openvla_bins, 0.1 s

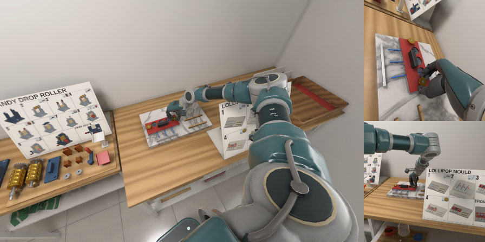R -44 -16 841, 2 62 79, -94 -25 22, 22, tips 15 27 125, 24 64 126, 6 64 125, -10 40 66, -21 39 60. Base. Head -34 51. Camera 699, 0 -63 -78

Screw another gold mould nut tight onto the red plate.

128 128 128 129 129 129 19 129 135 125 127 126 127 128 126 127 128 128 126 128 128 127 128 128 128 128 128
